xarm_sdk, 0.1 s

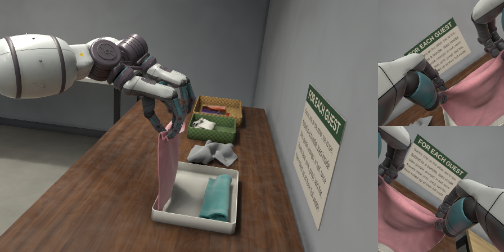R 1069 -28 1065, 32 -2 -95, 95 5 32, 2, tips 22 46 152, 29 69 154, 6 68 154. L 1074 149 1063, 31 -1 -95, -95 9 -31, 0, tips 22 -48 152, 30 -69 155, 6 -67 154. Base. Camera 1219 -923 1402, -10 94 -33, 99 14 9
right.set_servo_cartesian([1069.0, -28.0, 1064.5, 161.6, 1.9, 92.4])
right.set_gripper_position(12)
right.move_thumb(22.2, 46.4, 152.5)
right.move_index(29.5, 69.2, 154.4)
right.move_middle(5.5, 67.8, 154.2)
left.set_servo_cartesian([1073.6, 149.3, 1063.4, -161.7, 1.0, -95.1])
left.set_gripper_position(0)
left.move_thumb(22.4, -47.7, 152.3)
left.move_index(30.4, -68.8, 155.0)
left.move_middle(6.0, -67.0, 153.7)
base.move(0.0, 0.0, 0.0)

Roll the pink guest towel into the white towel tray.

right.set_servo_cartesian([1048.3, -27.9, 1061.7, 162.1, 1.7, 92.4])
right.set_gripper_position(0)
right.move_thumb(23.1, 57.2, 149.0)
right.move_index(29.5, 61.2, 151.4)
right.move_middle(5.9, 64.8, 153.0)
left.set_servo_cartesian([1052.6, 149.4, 1060.7, -162.1, 0.9, -95.2])
left.move_thumb(22.4, -58.3, 148.7)
left.move_index(29.8, -59.8, 151.8)
left.move_middle(6.2, -63.8, 152.1)
base.move(0.2, 0.0, 0.0)
